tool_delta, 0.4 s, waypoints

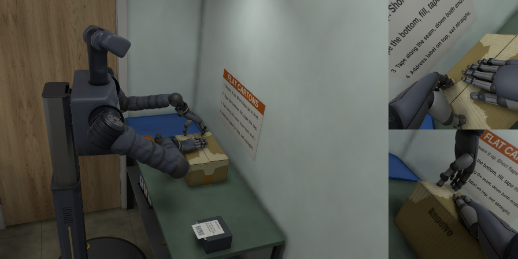R 64 1074 1594, 32 91 26, 70 -42 57, 31, tips 56 104 75, 27 144 96, 5 155 100, -17 146 96, -40 122 85. L 77 1004 1694, 1 100 0, -99 2 -10, 77, tips 15 -1 124, 20 -92 126, 4 -95 125, -12 -96 121, -27 -93 108. Base. Camera 1153, 4 50 87, 100 -8 0

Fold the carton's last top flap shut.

R495497509501500500499t500500500i500499502m498498503r499499502 L500502511499500500511t500510499i500498500m500501501r500500500l499497499 B500500500
